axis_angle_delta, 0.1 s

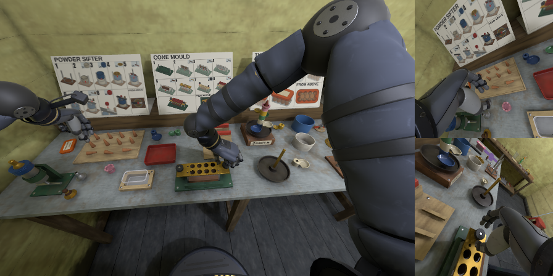R 441 -113 97, 0 0 -100, -13 -99 0, 40, tips 15 20 124, 24 74 125, 6 75 125, -10 40 66, -22 39 59. L 522 377 209, 1 0 -100, -95 -32 0, 22, tips 15 -29 124, 24 -65 126, 6 -66 125, -10 -40 66, -21 -39 59. Base. Camera 131 -8 545, 71 -7 -70, -10 -100 0

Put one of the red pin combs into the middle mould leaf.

right position: 1.2 -0.1 0.6; rotation: 0.00 0.01 1.00 5.2; gripper: 3.9; thumb: 0.0 0.0 0.0; index: 0.0 0.0 0.0; middle: 0.0 0.0 0.0; ring: 0.0 0.1 -0.1; little: 0.0 0.0 0.0
left position: 0.0 0.0 0.0; gripper: 2.2; thumb: 0.0 0.0 0.0; index: 0.0 0.0 0.0; middle: 0.0 0.0 0.0; ring: 0.0 0.0 0.0; little: 0.0 0.0 0.0
